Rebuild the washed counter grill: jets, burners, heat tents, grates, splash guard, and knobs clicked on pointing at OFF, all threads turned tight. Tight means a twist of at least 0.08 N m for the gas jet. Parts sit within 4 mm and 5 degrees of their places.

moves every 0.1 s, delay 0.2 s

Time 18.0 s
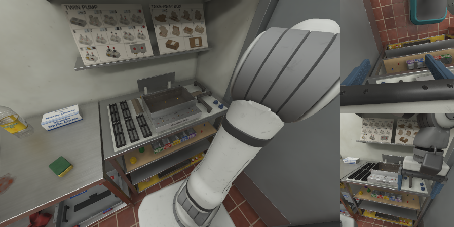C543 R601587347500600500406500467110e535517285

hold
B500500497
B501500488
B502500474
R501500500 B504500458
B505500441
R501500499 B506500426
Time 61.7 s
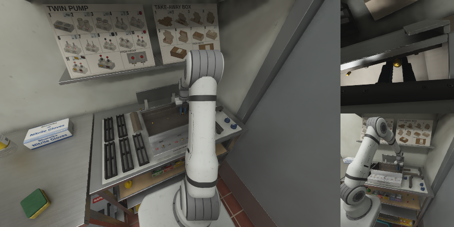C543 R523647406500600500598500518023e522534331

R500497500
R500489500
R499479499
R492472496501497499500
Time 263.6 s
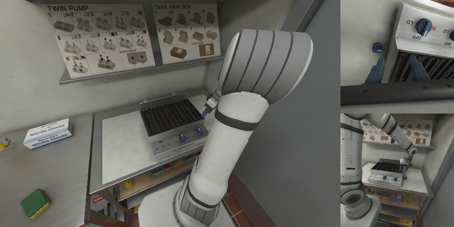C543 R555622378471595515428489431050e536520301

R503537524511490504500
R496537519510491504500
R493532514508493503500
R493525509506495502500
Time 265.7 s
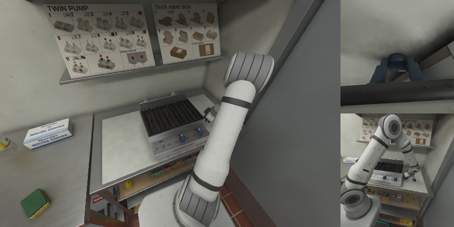C543 R556655394459587528443500418036e550534325

R501491500500501500500
R502481499499502500500
R504470497498505499500
R506462495496509499500
R506455492495513498500
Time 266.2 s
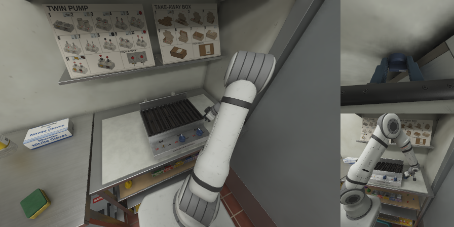C543 R556650394459587528442499419036e548531321

R505451489494517497500
R500451484493521496500
R495455481492523496500
R487464477493525496500
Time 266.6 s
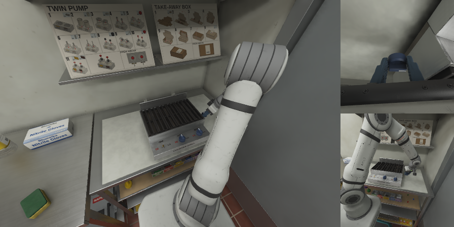C543 R558632390468590529427496432036e540522306

R479473473494525497500
R471482469495526496500
R468488468495525496500
R466495468496525496500
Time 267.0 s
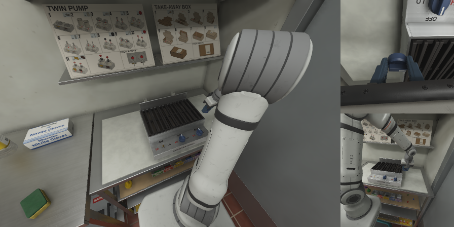C543 R552619380483594529408495461036e528516288

R466498469498524497500
R466500470499523497500
R467501471499522497500
R469503473500521497500
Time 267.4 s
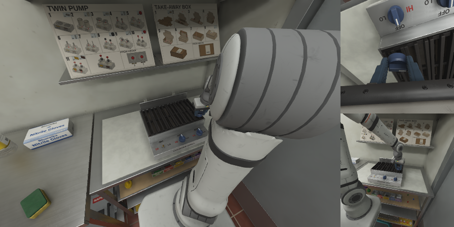C543 R538617368498596529400500493036e521515271

R470503474500520497500
R470504475501520497500
R470505476502520497500
R470507476503520497500
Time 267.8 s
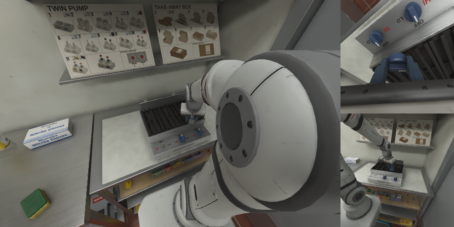C543 R526618357511596527402505521036e523516260

R469509475503519497500
R468510476504520497500
R467512476505520497500
R465514477506521498500
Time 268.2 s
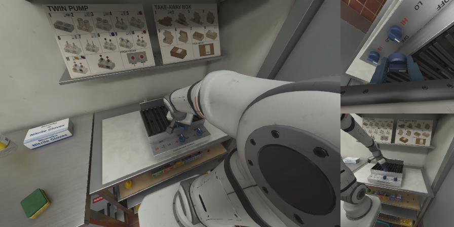C543 R514621348523594527412509546036e528516260

R465516477507521498500
R467517481508519499500
R471516485508516499500
R477513489507512500500
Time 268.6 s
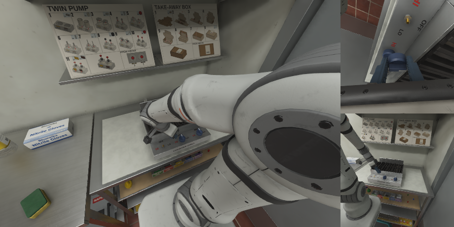C543 R500626339535590527428507569036e525515270

R483510493505509500500
R491506496503505501500
hold
hold
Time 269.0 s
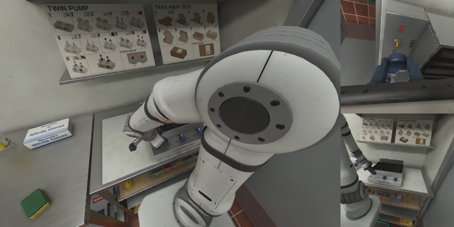C543 R492631335541587529440501580036e518515276

hold
hold
R500505501500499500500
R500510500500498500500
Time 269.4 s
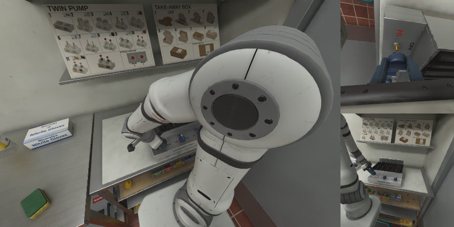C543 R492631335540587529441500580036e519515276

R500512500
R500511500
R500509500
R500508500
